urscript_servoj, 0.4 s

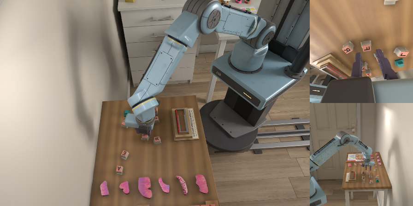R joints 2 54 9 79 -25 56 -47, 671 36 59, -1 0 -100, 67 -74 -1, 32. Torso joints 524. Base. Camera 875 426 809, -33 -52 -79, -81 58 -4
servoj([0.0320, 0.9456, 0.1588, 1.3808, -0.4311, 0.9748, -0.8191])
rq_move(142)
set_torso([0.524])
set_base([0.000, 0.000, 0.0000])

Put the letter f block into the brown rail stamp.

servoj([0.0345, 0.9914, 0.1564, 1.3893, -0.4246, 0.9123, -0.8037])
